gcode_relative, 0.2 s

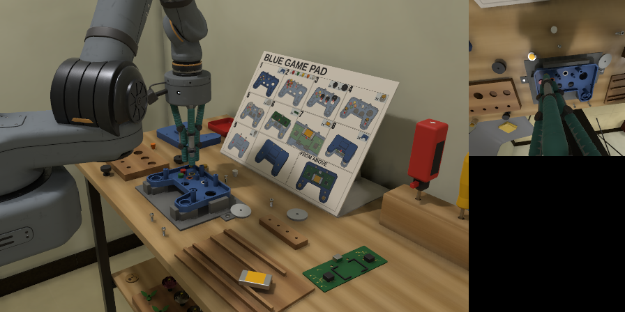R 476 173 69, 0 0 -100, 60 -80 0, 12. Base. Camera 13 -639 486, 54 74 -41, 81 -59 0

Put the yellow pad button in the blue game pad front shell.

G91 G1 X-0.3 Y-0.2 Z-5.0 A0.0 B0.0 C0.0 S8.6
